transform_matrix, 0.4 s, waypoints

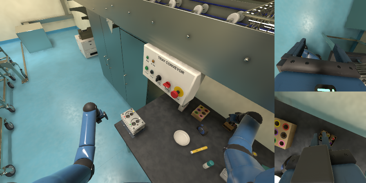R 549 -678 79, 44 -17 -88, -36 -93 0, 16. L 559 275 47, 15 -2 -99, 58 -81 11, 94. Base. Camera 110 0 859, 68 0 -73, 0 -100 0
right matrix: 0.824 -0.356 0.440 0.549 -0.314 -0.934 -0.168 -0.678 0.471 0.000 -0.882 0.079; gripper: 0.016
left matrix: 0.802 0.578 0.150 0.559 0.587 -0.809 -0.023 0.275 0.109 0.106 -0.988 0.047; gripper: 0.094
base: 0.000 0.000 0.000

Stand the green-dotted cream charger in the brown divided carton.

right matrix: 0.822 -0.356 0.445 0.541 -0.314 -0.935 -0.168 -0.669 0.476 -0.002 -0.879 0.117; gripper: 0.056
left matrix: 0.802 0.578 0.151 0.559 0.587 -0.809 -0.023 0.275 0.109 0.107 -0.988 0.047
